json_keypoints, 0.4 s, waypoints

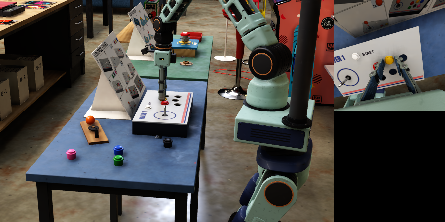R 476 -238 944, 0 1 -100, 21 -98 0, 36. Base. Camera -147 1534 1579, 30 -88 -36, -94 -33 2
{"arm": {"points": [475.2, -239.1, 1064.3, 469.8, -211.3, 944.4, 481.7, -265.5, 944.2]}, "base": [0.0, 0.0, 0.000]}

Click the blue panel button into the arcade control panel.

{"arm": {"points": [475.5, -209.9, 1082.0, 470.0, -181.6, 962.2, 482.0, -236.5, 961.8]}, "base": [-0.1, -0.2, 0.000]}
